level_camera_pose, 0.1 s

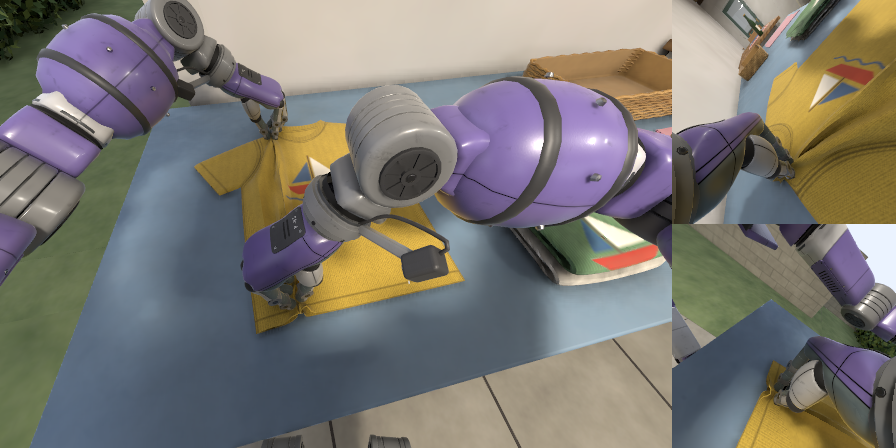R -56 309 125, -1 100 0, -97 -1 -22, 0, tips 14 35 125, 21 50 125, 2 51 126, -13 48 122. L -138 307 488, -5 98 20, -97 0 -23, 0, tips 16 -38 126, 21 -53 126, 5 -51 127, -12 -47 122. Base. Head 0 52. Camera 325, 0 79 62, 100 0 0
R486577281499600500403499478000t500500500i500500500m500500500r500500500 L465577372495598520403500477000t500500500i500500500m500500500r500500500 B500500500 E500500

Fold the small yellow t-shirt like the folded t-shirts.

Rt505538481i497479489m502489494 Lt504457479i497525488m500513493
